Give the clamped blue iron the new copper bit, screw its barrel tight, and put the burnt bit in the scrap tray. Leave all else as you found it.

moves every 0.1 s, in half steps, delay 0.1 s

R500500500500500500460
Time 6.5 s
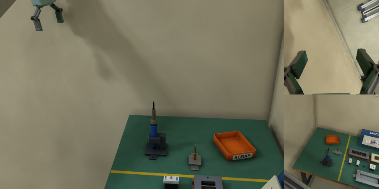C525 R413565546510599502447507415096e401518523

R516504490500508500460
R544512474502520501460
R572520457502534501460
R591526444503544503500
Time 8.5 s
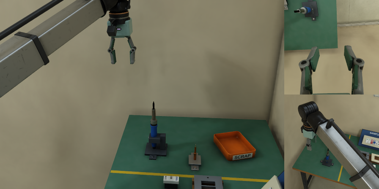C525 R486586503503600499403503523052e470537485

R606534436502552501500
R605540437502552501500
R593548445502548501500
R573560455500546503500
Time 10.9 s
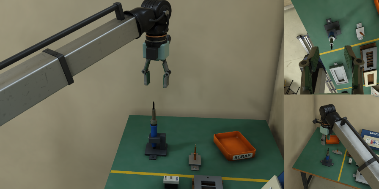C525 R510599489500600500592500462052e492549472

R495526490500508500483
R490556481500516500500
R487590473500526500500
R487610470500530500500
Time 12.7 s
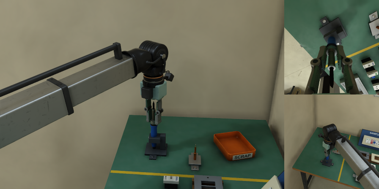C525 R507630483500600500582500442020e489576466

hold
R500498500500476500500
R500498500500430500500
R500498500500388500500
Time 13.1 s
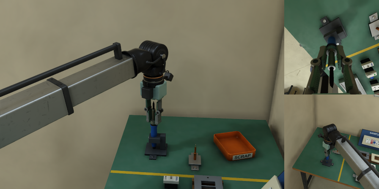C525 R507630483500600500588500452020e489576466

R500498500500362500500
R500498500500352500500
R500498500500350500500
R500498500500350500500
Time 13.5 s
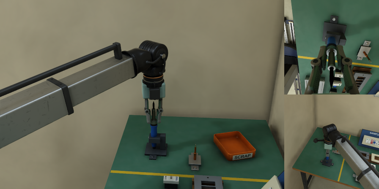C525 R507630483500600500596500528019e489576466

R500498500500348500500
R501498498500348500500
R501498498500348500500
R501498498500348500500
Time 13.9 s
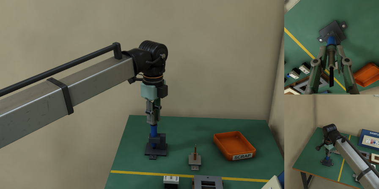C525 R507630483500600500544500590019e489576466

R503498500500348500500
R502498501500348500500
R502496501500348500500
R502496501500350500500
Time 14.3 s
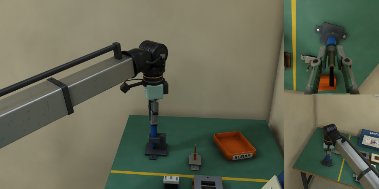C525 R507630483500600500463500593019e489576466

R502496501500350500500
R502496501500348500500
R502496501500348500500
R502496501500348500500
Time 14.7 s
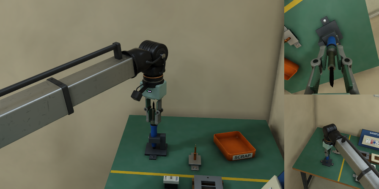C525 R507630483500600500406500535019e489576466

R502496501500348500500
R502496501500348500500
R502496501500348500500
R499496502500348500500
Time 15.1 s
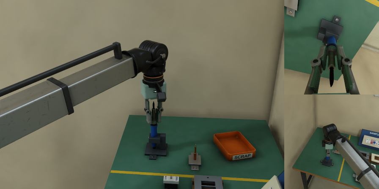C525 R507630483500600500411500454019e489576466

R499496502500348500500
R499496502500348500500
R499496502500348500500
R500496500500348500500
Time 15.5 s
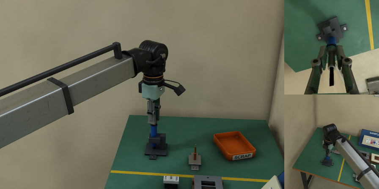C525 R507630483500600500475500403019e489576466

R500494500500348500500
R500494500500374500500
R500496500500418500500
hold
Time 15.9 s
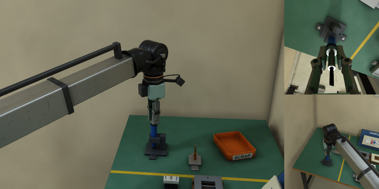C525 R507630483500600500544500410019e489576466

hold
hold
hold
R498496499500500500514
hold
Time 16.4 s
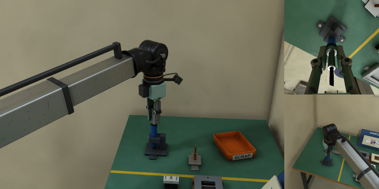C525 R507630483500600500550500413019e489576466

hold
hold
R500500500
hold
R500500500500508500500
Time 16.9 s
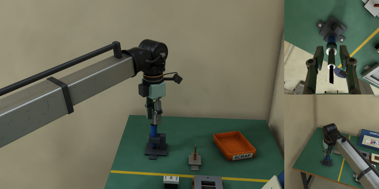C525 R507629483500600500550500413034e488575466

R500500500500546500500
R500500500500592500500
R500500500500626500500
R500502500500642500500
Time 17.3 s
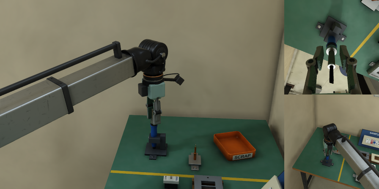C525 R507629483500600500523500403034e488575466

R500502500500648500500
R500502500500650500500
R500500500500652500500
R500500500500652500500
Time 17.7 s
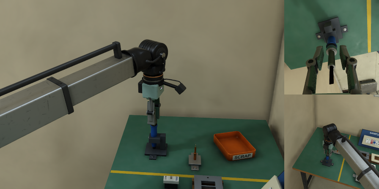C525 R507629483500600500446500416034e488575466

R500500500500652500500
R500500500500652500500
R500500500500652500500
R500500500500652500500
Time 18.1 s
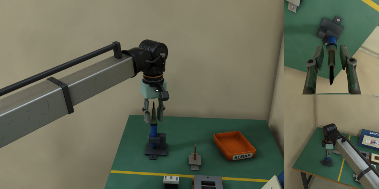C525 R507629483500600500401500484034e488575466

R500500500500652500500
R500502500500650500500
R500502500500650500500
R500502500500652500500
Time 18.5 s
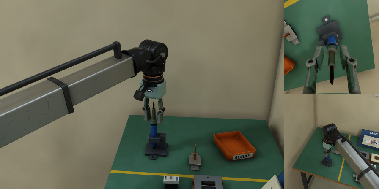C525 R507630483500600500422500563034e489576466

R500500500500652500500
R500500500500652500500
R500500500500652500500
R500500500500652500500
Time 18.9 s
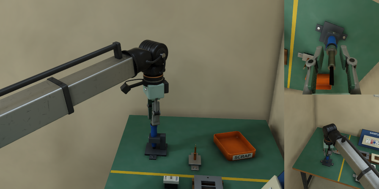C525 R507630483500600500494500600034e489576466

R500500500500652500500
R500500500500650500500
R500500500500650500500
R500500500500652500500
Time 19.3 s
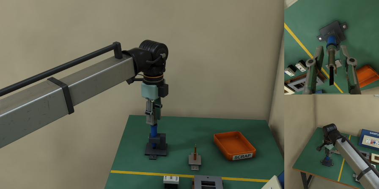C525 R507630483500600500570500571034e489576466

R500502500500652500500
R500502500500652500500
R500502500500652500500
R500500500500644500500
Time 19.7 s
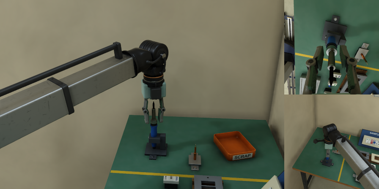C525 R507630483500600500600500495034e489576466

R500500500500604500500
R500500500500560500500
hold
hold
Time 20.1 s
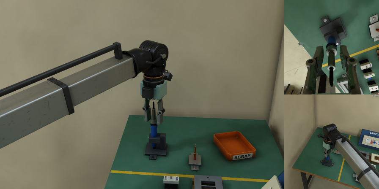C525 R507630483500600500583501444034e489576466

hold
hold
R500500500500500500466
hold
hold
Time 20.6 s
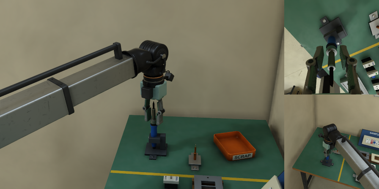C525 R507630483500600500582501442030e489576466

hold
hold
hold
R500500500500474500500
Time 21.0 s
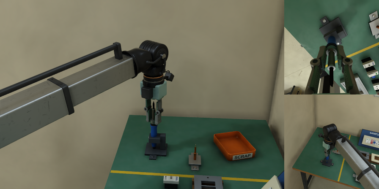C525 R507630483500600500582501442021e489576466

R500500500500430500500
R500498500500388500500
R500498500500364500500
R500498500500354500500
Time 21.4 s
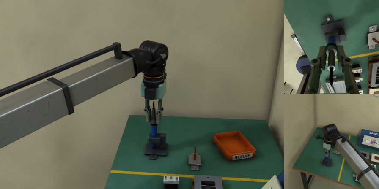C525 R507630483500600500599500487021e489576466

R500498500500350500500
R500498500500348500500
R500498500500348500500
R500498500500348500500
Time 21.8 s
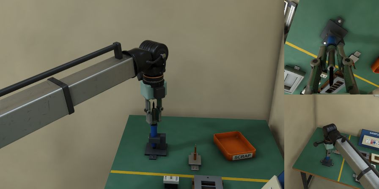C525 R507630483500600500577500564021e489576466

R500498500500348500500
R500498500500348500500
R500496500500348500500
R500496500500350500500
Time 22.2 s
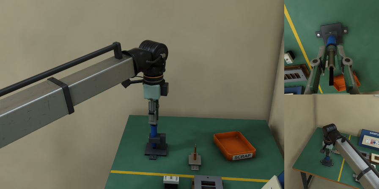C525 R507630483500600500504500600021e489576467

R500496500500350500500
R500496500500348500500
R500496500500348500500
R500496500500348500500
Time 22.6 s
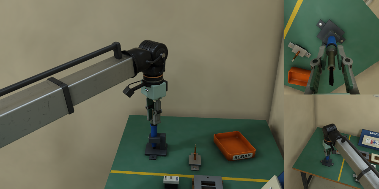C525 R507630483500600500429500570021e488576466

R500496500500348500500
R500496500500348500500
R500496500500348500500
R500494500500348500500
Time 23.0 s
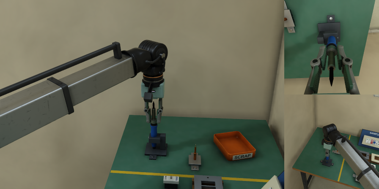C525 R507630483500600500400500494021e488576466

R500494500500348500500
R500494500500348500500
R500494500500348500500
R500494500500350500500
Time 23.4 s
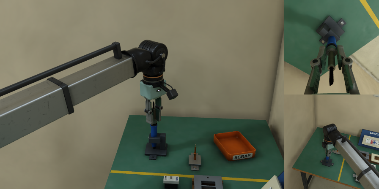C525 R507630483500600500438500422021e488576466

R500494500500350500500
R500494500500348500500
R500494500500348500500
R500494500500372500500
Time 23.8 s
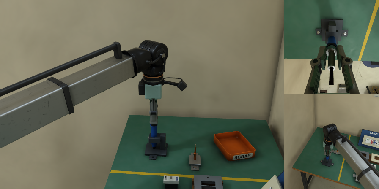C525 R507630483500600500516500401021e489575466

R500494500500418500500
hold
hold
hold
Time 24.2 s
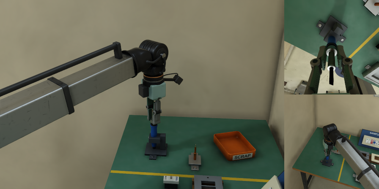C525 R507630483500600500549501413021e489575466

hold
R500494500500500500513
hold
hold
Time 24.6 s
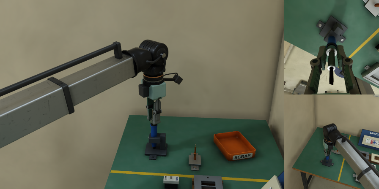C525 R507629483500600501550501413034e489575466

hold
R500502500498508499500
R500500500500546500500
R500500500500590500500
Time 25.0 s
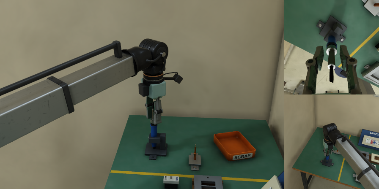C525 R507629483500600500544500410034e489575466

R500500500500626500500
R500502500500642500500
R500502500500648500500
R500502500500650500500
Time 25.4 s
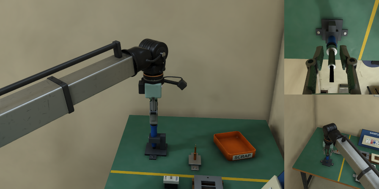C525 R507629483500600500474500403034e489575466

R500500500500652500500
R500500500500652500500
R500500500500652500500
R500500500500652500500
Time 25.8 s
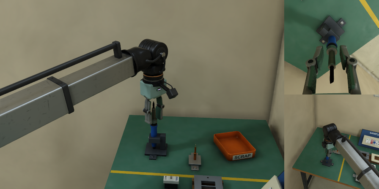C525 R507629483500600500411500455034e488575466

R500500500500652500500
R500500500500652500500
R500500500500652500500
R500502500500650500500
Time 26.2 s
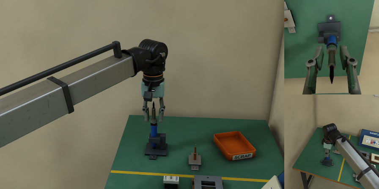C525 R507629483500600500407500536034e488575466

R500502500500650500500
R500502500500652500500
R500500500500652500500
R500500500500652500500
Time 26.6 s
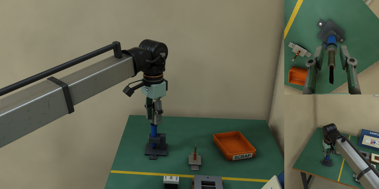C525 R507629483500600500464501593034e489575467

R500500500500652500500
R500500500500652500500
R500500500500652500500
R500500500500650500500
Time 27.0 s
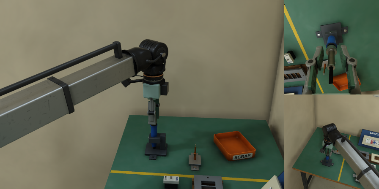C525 R507629483500600499545501589034e489575467

R500500500501650498500
R500500500501650498500
R500502500500652500500
R500502500500652500500
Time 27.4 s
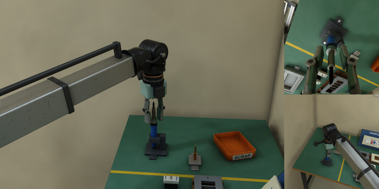C525 R507629483500600500596500527034e489575466

R500502500500652500500
R500500500500644500500
R500500500500606500500
hold
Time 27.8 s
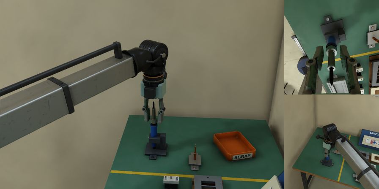C525 R507630483500600500587500451034e489576466

hold
hold
hold
hold
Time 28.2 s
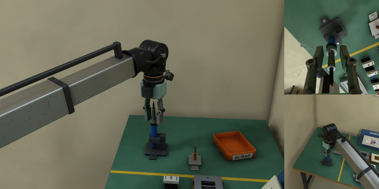C525 R507630483500600500582500442034e489576466

R500500500500500500466
hold
hold
hold
hold
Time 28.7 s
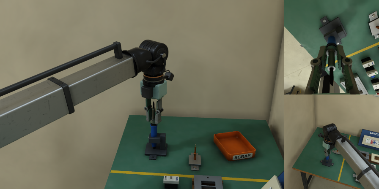C525 R507630483500600500582500442020e489576466

hold
R500500500500476500500
R500498500500432500500
R500498500500388500500
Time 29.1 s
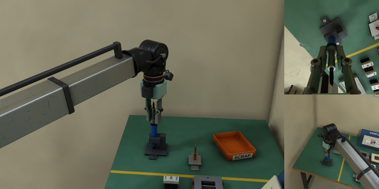C525 R507630483500600500588500452019e489576466

R500498500500362500500
R500498500500354500500
R500498500500350500500
R500498500500350500500
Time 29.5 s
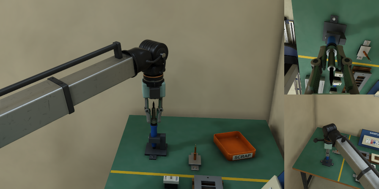C525 R507630483500600500596500527019e489575467

R500498500500348500500
R500498500500348500500
R500498500500348500500
R500496500500348500500
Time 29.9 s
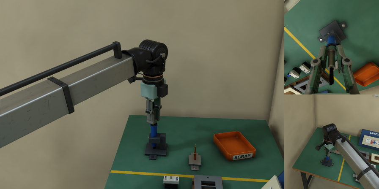C525 R507629483500600500544500590019e488575466

R500496500500348500500
R500496500500348500500
R500496500500348500500
R500496500500348500500
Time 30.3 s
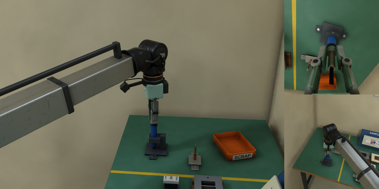C525 R507629483500600500463500593019e488575466

R502496501500348500500
R502496501500348500500
R502496501500350500500
R502496501500350500500
